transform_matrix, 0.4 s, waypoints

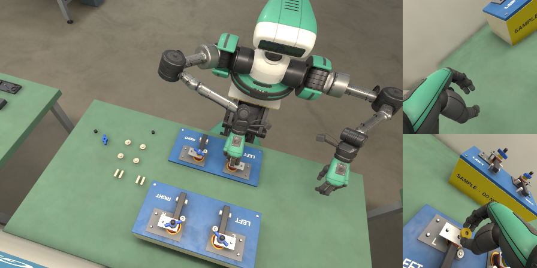R 475 -33 97, 2 8 -100, 100 0 2, 18, tips 16 27 125, 24 60 126, 6 59 125, -10 43 56, -22 42 51. L 500 302 152, 1 -1 -100, -100 0 -1, 32, tips 15 -23 124, 24 -70 126, 6 -70 126, -10 -40 66, -21 -39 60. Base. Camera 947 -126 990, -52 -8 -85, -27 96 8
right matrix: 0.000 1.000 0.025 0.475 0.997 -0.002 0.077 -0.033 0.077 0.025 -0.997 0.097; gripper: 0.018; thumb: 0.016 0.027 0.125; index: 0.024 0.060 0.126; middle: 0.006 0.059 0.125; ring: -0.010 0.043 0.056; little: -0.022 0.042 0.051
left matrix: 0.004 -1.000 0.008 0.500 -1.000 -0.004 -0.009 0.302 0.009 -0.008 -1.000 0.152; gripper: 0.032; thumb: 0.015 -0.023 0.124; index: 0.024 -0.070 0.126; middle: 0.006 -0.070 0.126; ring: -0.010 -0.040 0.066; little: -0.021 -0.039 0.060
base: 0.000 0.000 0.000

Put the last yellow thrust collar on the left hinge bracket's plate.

right matrix: 0.000 1.000 0.025 0.474 0.997 -0.002 0.077 -0.033 0.077 0.025 -0.997 0.087; gripper: 0.003; thumb: 0.018 0.041 0.122; index: 0.022 0.050 0.123; middle: 0.007 0.056 0.124; ring: -0.011 0.043 0.056
left thumb: 0.015 -0.022 0.124; index: 0.024 -0.069 0.126; ring: -0.009 -0.040 0.065
